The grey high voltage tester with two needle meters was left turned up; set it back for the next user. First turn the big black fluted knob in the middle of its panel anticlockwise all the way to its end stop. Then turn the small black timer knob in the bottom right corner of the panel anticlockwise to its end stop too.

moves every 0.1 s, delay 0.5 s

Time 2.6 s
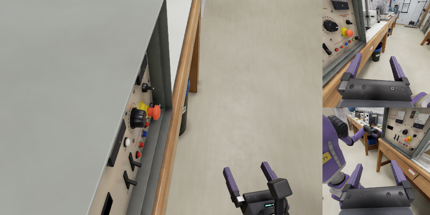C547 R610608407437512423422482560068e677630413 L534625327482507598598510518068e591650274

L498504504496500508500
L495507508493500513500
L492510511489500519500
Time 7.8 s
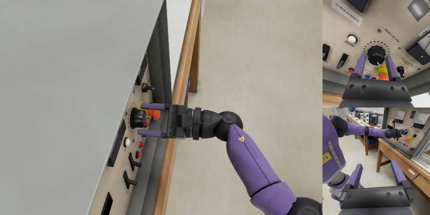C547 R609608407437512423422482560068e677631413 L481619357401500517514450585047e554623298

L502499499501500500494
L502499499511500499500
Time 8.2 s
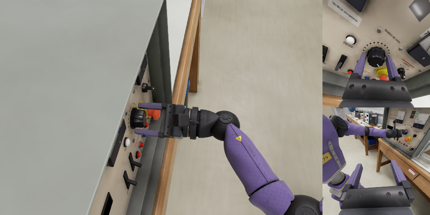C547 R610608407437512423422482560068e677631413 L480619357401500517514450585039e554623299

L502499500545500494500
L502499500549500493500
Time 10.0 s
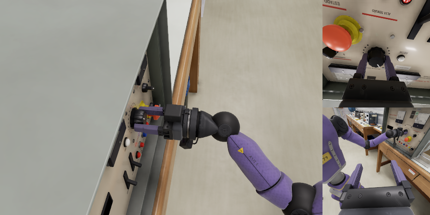C547 R610608407437512423422482560068e677631413 L480619357402500518483523404039e567647320

L502499499549499492500
L502499499543499493500
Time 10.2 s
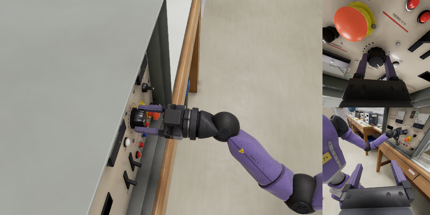C547 R610608407437512423422482560068e677631413 L480619357402500518485558420039e570649326

L502499499535500494500
L502499499525500495500
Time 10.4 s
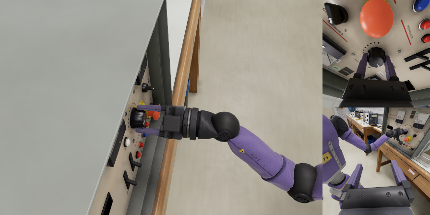C547 R610608407437512423422482560068e677631413 L480619357402500518490584447039e573649333

L502499499517500497500
L502499499509500498500
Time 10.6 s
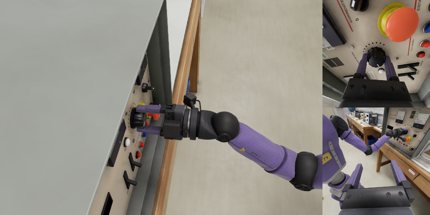C547 R610608407437512423422482560068e678631413 L480619357402499517496598482039e575647339

hold
L502499498502500500500
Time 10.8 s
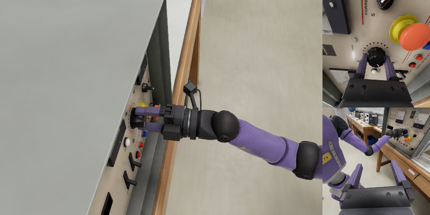C547 R610608407437512423422482560068e678631413 L480619357402499517501600510039e577645343

hold
L502499499502500500513
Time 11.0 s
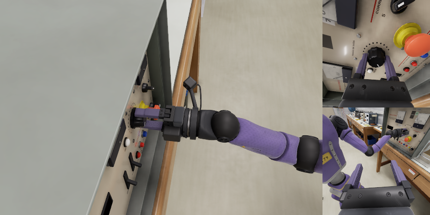C547 R610608407437512423422482560068e678631413 L480619357401500517504597524039e577644345

hold
hold
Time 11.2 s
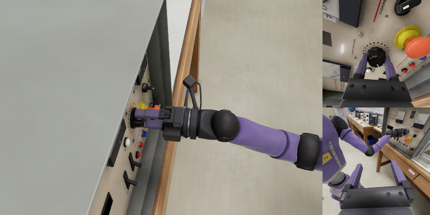C547 R610608407437512423422482560068e678631413 L480619357401500517504597525039e578644346

hold
L502499499499500500500
L508499498492500501500
L515499496482500503500e506512490
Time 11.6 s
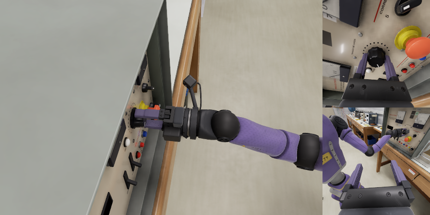C547 R610608407437512423422482560068e678631413 L480619357401500517504597525044e578644346

L521499495471500505500e507518483
L525499495461500506500
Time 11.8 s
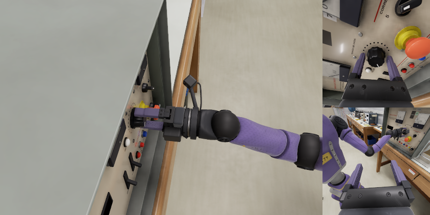C547 R610608407437512423422482560068e678631413 L480619357401500517504596526052e578644346

L524500496453500507500
L521500499448500508500
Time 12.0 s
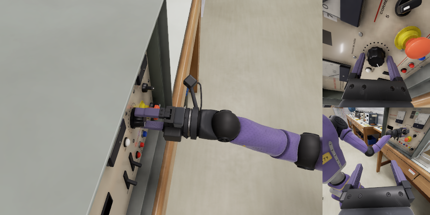C547 R610608407437512423422482560068e678631413 L481619357401500517504597524052e579645346

L516502501446500509500
L511504504445500509494
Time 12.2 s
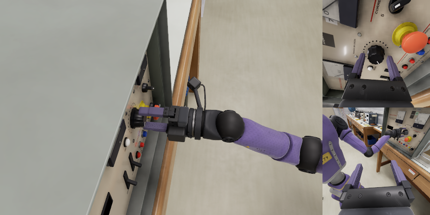C547 R610608407438512423422482560068e678631413 L485619356401500517501600507052e580649342

L507506507445500508500
L504508509445500508487e484495471
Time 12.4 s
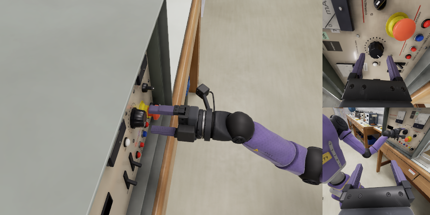C547 R610608407438512423422482560068e678631413 L490619355401500517496597475052e582653336

L503509511446501508500
L503510513446501508494
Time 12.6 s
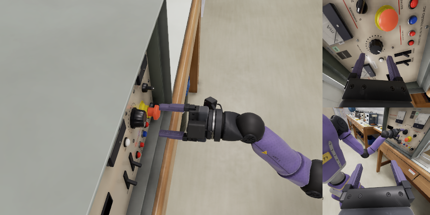C547 R610608407438512423422482560068e677631413 L495620355401500517488572432052e581656329

L503511514446500508500
L503512515447500508493
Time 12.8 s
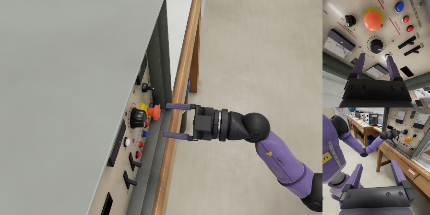C547 R610608407438512423422482560068e677631413 L496621357401500517485546413052e579657323

L504512516447500508500
L504513516446500508500
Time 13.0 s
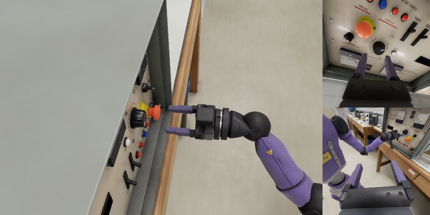C547 R610608407437512423422482560068e677631413 L497623359401500517483505402039e575655316

L503513516446501508500
L503513516447501508500
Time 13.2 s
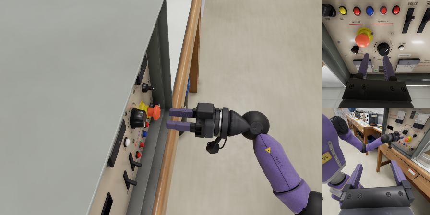C547 R610608407437512423422482560068e677631413 L497626362401500517484464408033e572653313

L503513517447500508500
L503513517446500508500
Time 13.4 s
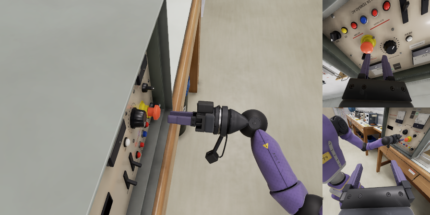C547 R610608407437512423422482560068e677631413 L498629366401500516488430430026e569650312

L503512516446500508500
L502512515446500508500
